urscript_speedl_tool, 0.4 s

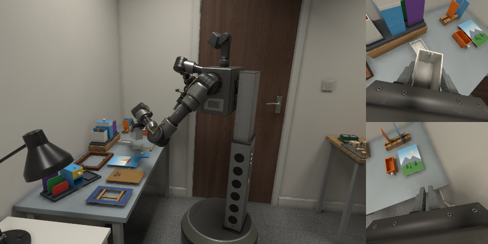R -56 447 1991, -55 82 15, 27 0 96, 8. L -314 509 1548, -41 73 54, 80 0 61, 56. Base. Camera 1397, 1 28 96, 100 -3 0

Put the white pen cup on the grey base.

speedl(in_tool([0.000, 0.000, 0.000, 0.00, 0.00, 0.00]), a=5) # right
rq_move(234) # right
speedl(in_tool([-0.090, -0.218, -0.083, 0.14, 0.00, -0.16]), a=5) # left
rq_move(137) # left
set_base([0.000, 0.000, 0.000])
